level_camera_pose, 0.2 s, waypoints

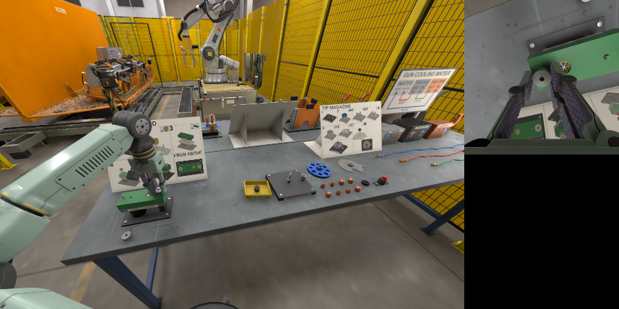R -266 417 387, 0 100 0, -100 0 8, 25. Base. Camera 535, 0 57 82, 100 0 0
R433604347500600500400500508025 B500500500

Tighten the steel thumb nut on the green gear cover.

R433604347500600500400500509019
